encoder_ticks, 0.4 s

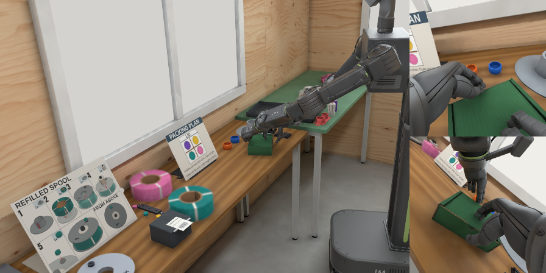R joints 33 20 -72 89 -16 -55 82, 530 3 49, 31 16 -94, 95 5 32, 43, tips 13 11 104, 20 67 106, 5 66 104, -8 34 55, -18 33 50. L joints 62 19 -97 59 42 -19 86, 638 24 58, 4 -53 -85, -100 -5 -1, 0, tips 14 -39 103, 21 -43 106, 5 -42 105, -8 -34 51, -18 -34 47. Torso joints 729. Base. Camera 306 1891 871, 27 -88 -38, -96 -26 -7
2423,2279,1230,3065,1872,1417,2983,43,13,11,104,20,67,106,5,66,104,-8,34,55,-18,33,50,2755,2265,940,2717,2522,1834,3026,0,14,-39,103,21,-43,106,5,-42,105,-8,-34,51,-18,-34,47,729,0,0,2048

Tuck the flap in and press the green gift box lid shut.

2436,2290,1225,3092,1895,1398,2972,34,13,16,104,20,62,106,5,62,105,-8,33,55,-18,33,50,2771,2286,935,2762,2515,1811,3046,0,13,-33,103,20,-45,105,5,-46,104,-8,-34,53,-18,-33,48,729,0,0,2048
